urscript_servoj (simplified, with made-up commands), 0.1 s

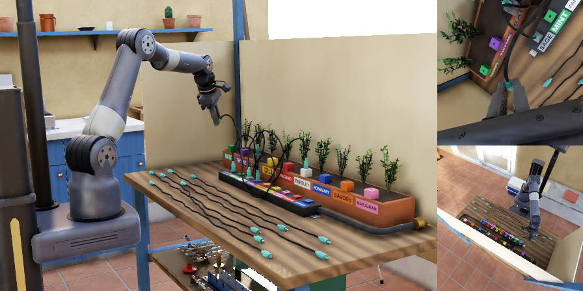R joints -29 40 59 0 59 73, 606 303 222, 34 19 -92, -64 -68 -37, 12. Torso joints 492. Base. Camera -290 -1504 505, 44 88 -19, 89 -45 -4
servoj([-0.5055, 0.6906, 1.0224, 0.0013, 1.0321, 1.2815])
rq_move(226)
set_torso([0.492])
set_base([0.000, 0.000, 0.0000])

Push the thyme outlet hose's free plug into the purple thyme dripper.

servoj([-0.5211, 0.7198, 0.9435, -0.0987, 1.0533, 1.2014])
rq_move(254)
